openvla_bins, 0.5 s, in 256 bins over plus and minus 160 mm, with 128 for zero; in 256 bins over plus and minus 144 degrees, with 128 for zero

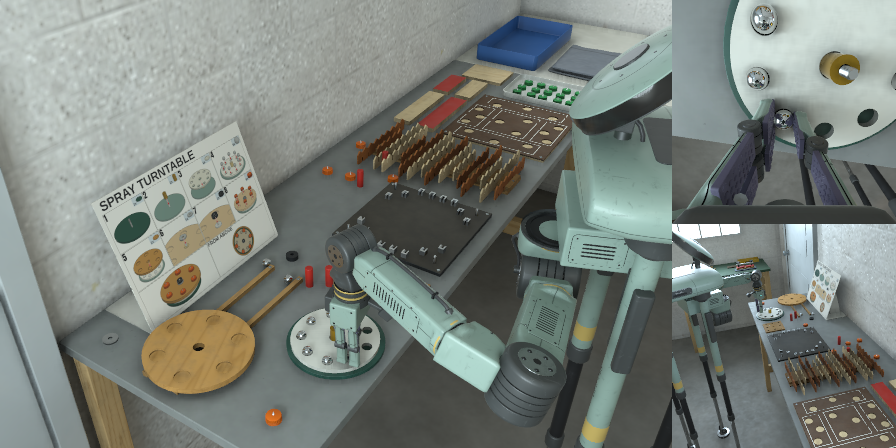R 29 245 1336, 1 82 57, 39 -52 76, 18. Base. Camera 992, -1 -83 -56

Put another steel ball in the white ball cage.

128 128 128 128 128 128 60 128 128 128
